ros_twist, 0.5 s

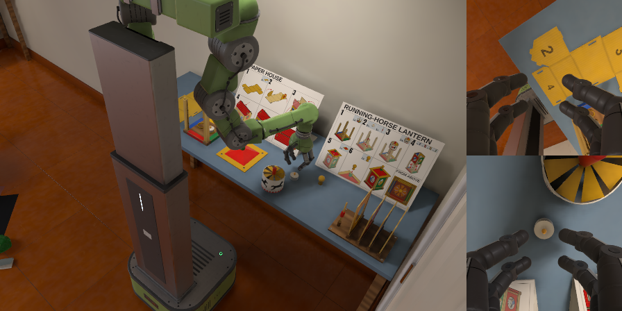R 378 -330 92, 0 0 -100, 3 100 0, 33, tips 18 -25 146, 18 25 146, -18 25 146, -18 -25 146. L 336 505 282, 0 0 -100, 84 -55 0, 39, tips 18 28 146, 18 -27 147, -18 -27 147, -18 27 147. Base. Camera -700 -790 1160, 59 44 -68, 62 -78 4

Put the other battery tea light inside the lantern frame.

right_twist: {linear: {x: 0.000, y: -0.001, z: -0.069}, angular: {x: 0.00, y: 0.00, z: 0.00}}
right_gripper: {position: 0.033}
right_thumb: {thumb_x: 0.000, thumb_y: 0.000, thumb_z: 0.000}
right_index: {index_x: 0.000, index_y: 0.000, index_z: 0.000}
right_middle: {middle_x: 0.000, middle_y: 0.000, middle_z: 0.000}
right_ring: {ring_x: 0.000, ring_y: 0.000, ring_z: 0.000}
left_twist: {linear: {x: 0.000, y: 0.000, z: 0.000}, angular: {x: 0.00, y: 0.00, z: 0.00}}
left_gripper: {position: 0.039}
left_thumb: {thumb_x: 0.000, thumb_y: 0.000, thumb_z: 0.000}
left_index: {index_x: 0.000, index_y: 0.000, index_z: 0.000}
left_middle: {middle_x: 0.000, middle_y: 0.000, middle_z: 0.000}
left_ring: {ring_x: 0.000, ring_y: 0.000, ring_z: 0.000}
cmd_vel: {linear: {x: 0.000, y: 0.000}, angular: {z: 0.000}}
